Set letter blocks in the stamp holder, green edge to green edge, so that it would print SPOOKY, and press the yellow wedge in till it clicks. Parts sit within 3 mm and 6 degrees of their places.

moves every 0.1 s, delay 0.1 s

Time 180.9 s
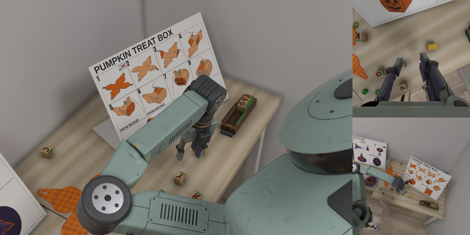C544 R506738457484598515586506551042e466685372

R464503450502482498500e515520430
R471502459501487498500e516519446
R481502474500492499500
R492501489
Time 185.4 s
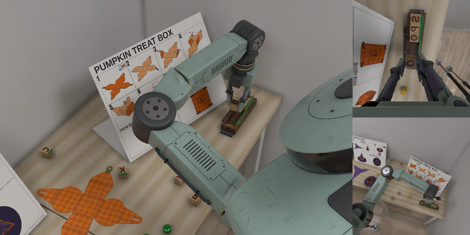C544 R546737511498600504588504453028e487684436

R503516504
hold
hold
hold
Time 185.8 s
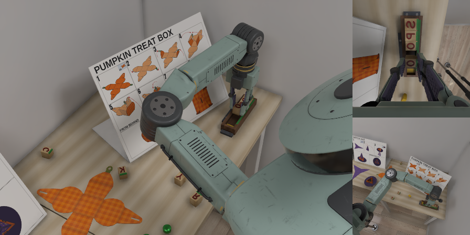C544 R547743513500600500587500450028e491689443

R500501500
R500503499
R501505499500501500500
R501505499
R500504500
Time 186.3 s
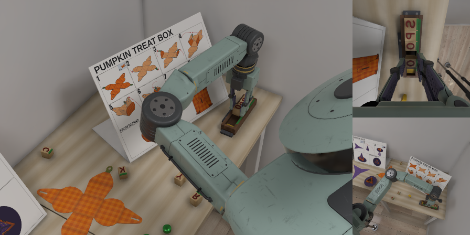C544 R548744513500600500586500450028e491689443

R499503501
R498502501
R499503501500501499500
R500504500500502500500
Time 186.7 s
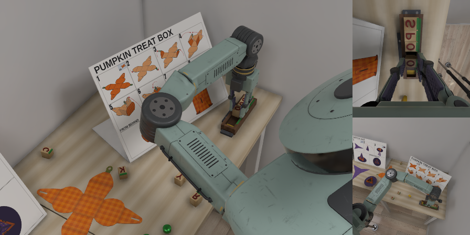C544 R547745513500600500586500449028e491690443

R500505500500502500500
R501505500500502500500
R502504502
R503502503
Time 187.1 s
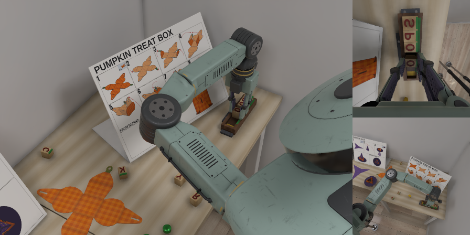C544 R547747513500600500585500447028e490691443

R503502505500499500500
R503501506
R503501506500498500500
R502501506
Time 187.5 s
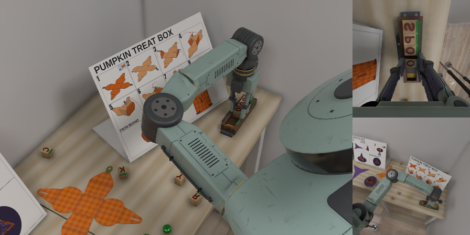C544 R548747514500600500585500448028e492691444

R502501504
hold
hold
R500501500500499500514
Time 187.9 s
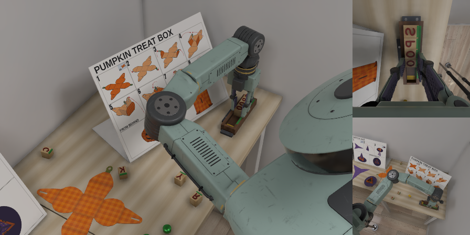C544 R549747516500600500586500449028e493691446

hold
hold
hold
hold
hold
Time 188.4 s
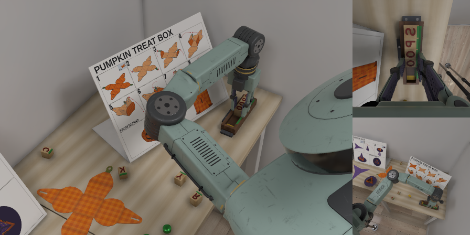C544 R549747516500600500586500450028e493691446

hold
R500500500
R500499500
R498487500501501500500
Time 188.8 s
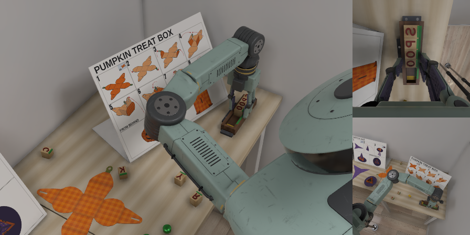C544 R549748516500600500586500450042e493692445

R496472498501502501500
R481468486503505503500
R463475473505508506500
R448488464506510509500
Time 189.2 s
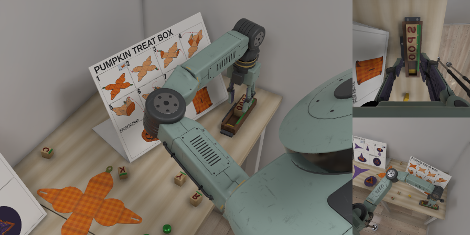C544 R546739514498600502585503447042e492687442

R444497461507512511500
R445502460507514512500
R444503460506515513500e468500439
R445503460504515512500
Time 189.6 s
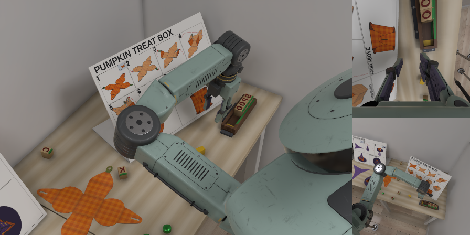C544 R525736498485598514573520435042e477682420

R444504460503515512500
R444503460501515510500
R445503460499515508500
R444503459497515506500
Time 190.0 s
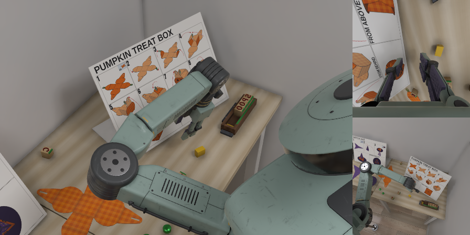C544 R500737480473593524551535421042e466685386

R445503459496514505500
R446503461495512504500
R445503460495511503500
R452502465497508502500
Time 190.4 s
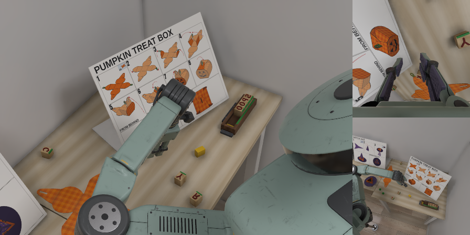C544 R480739465471593525534534412042e466690366

R460502471498506502500
R476501482e505509479
R490501493
hold
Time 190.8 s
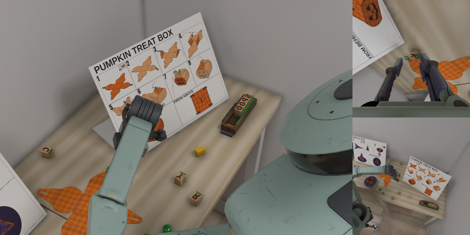C544 R464739453472593525525532409042e469695349

hold
R500504501496500496500
R499508502492501492500
R498511504488501487500
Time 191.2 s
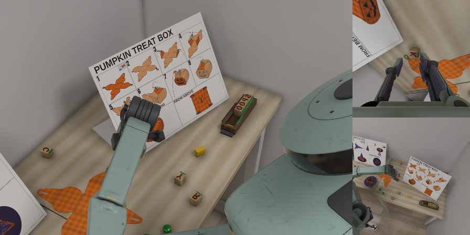C544 R463740453473594523526530408042e469695350

R498512504486500485500
R498514504486500484500
R499517503489501487500
R499516501493501492500
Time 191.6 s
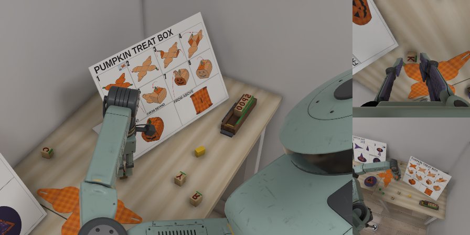C544 R463745454493600506528508404042e466695361

R500513500
R500507500
R500503500
hold
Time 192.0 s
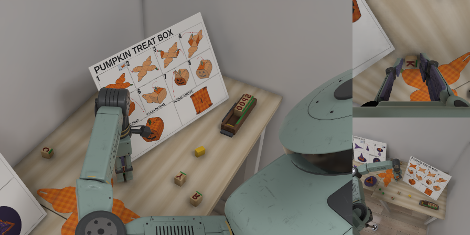C544 R462750455500600499528499404042e464698365

hold
R500499500500499500483
hold
R500500500500500500500
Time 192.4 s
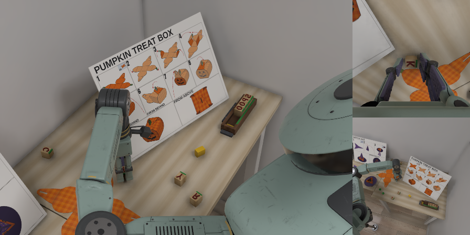C544 R462750455500600500529500404039e464698365

hold
hold
R500500500500500500494
hold
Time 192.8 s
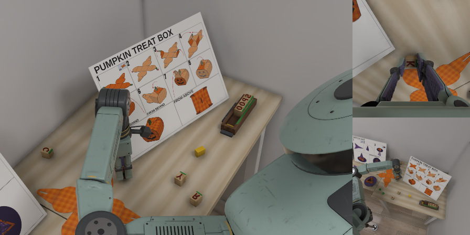C544 R462750455500600500528500404028e464698365

hold
R500498500
R499485500502499501500
R501469502506498502500
R512458509513495505500
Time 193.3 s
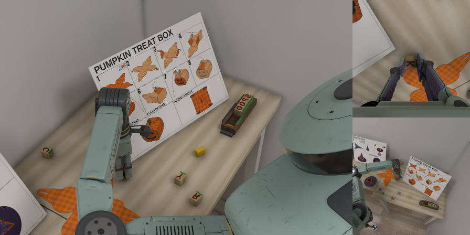C544 R462748455499600500529501404028e465697365

R526458518518492508500
R540470527520490508500
R549486533519489505500
R554497537516487502500e496497522
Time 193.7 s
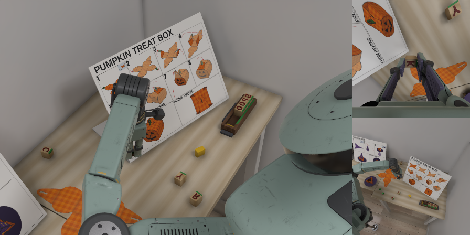C544 R471732461488597521537524410028e467691360

R555500537513486499500e497492536
R557500537509486497500e499486548
R556500536505486495500
R555500536503486494500
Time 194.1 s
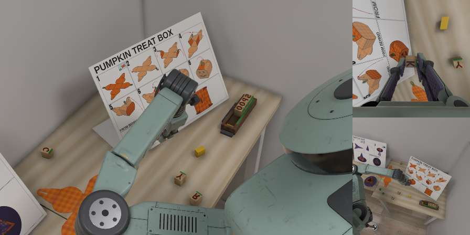C544 R496731478481591536554540426028e466685379

R556501536502485493500
R556500536498485492500
R556500535494486490500e520504576
R557501535489487489500e525512578
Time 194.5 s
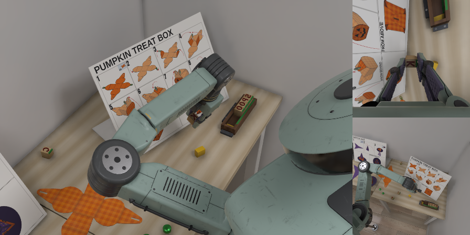C544 R516732491483593533570535438028e470679400

R554505533485488489500e532511573
R550515530482490489500
R544526525481492489500e536512555
R525527515488495493500e522510531
